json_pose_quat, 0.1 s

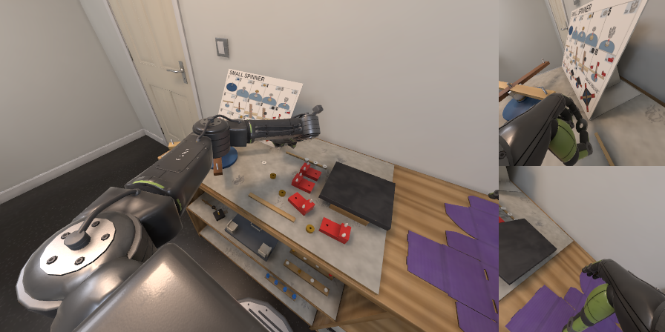R 540 -288 207, 0 1 -100, 99 15 0, 96, tips 15 -12 123, 21 106 124, 4 106 125, -13 107 122, -28 104 102. L 671 264 74, 41 -1 -91, -9 -100 -3, 10, tips 18 -29 106, 18 -64 108, 6 -44 67, -10 -41 60, -22 -40 54. Base. Head 35 44. Camera 92 46 513, 59 42 -69, 58 -81 0
{"right": {"position": [0.540, -0.288, 0.207], "rotation": [0.002, -0.650, -0.760, -0.003], "gripper": 0.096, "thumb": [0.015, -0.012, 0.123], "index": [0.021, 0.106, 0.124], "middle": [0.004, 0.106, 0.125], "ring": [-0.013, 0.107, 0.122], "little": [-0.028, 0.104, 0.102]}, "left": {"position": [0.671, 0.264, 0.074], "rotation": [0.004, -0.977, 0.047, -0.208], "gripper": 0.010, "thumb": [0.018, -0.029, 0.106], "index": [0.018, -0.064, 0.108], "middle": [0.006, -0.044, 0.067], "ring": [-0.010, -0.041, 0.060], "little": [-0.022, -0.040, 0.054]}, "base": [0.000, 0.000, 0.000], "head": [0.619, 0.760]}

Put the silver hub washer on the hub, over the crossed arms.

{"right": {"position": [0.539, -0.288, 0.207], "rotation": [0.001, -0.650, -0.760, -0.002]}, "left": {"position": [0.646, 0.296, 0.113], "rotation": [-0.002, -0.981, 0.082, -0.174], "gripper": 0.007, "thumb": [0.017, -0.030, 0.105], "index": [0.019, -0.060, 0.107], "little": [-0.021, -0.040, 0.054]}}
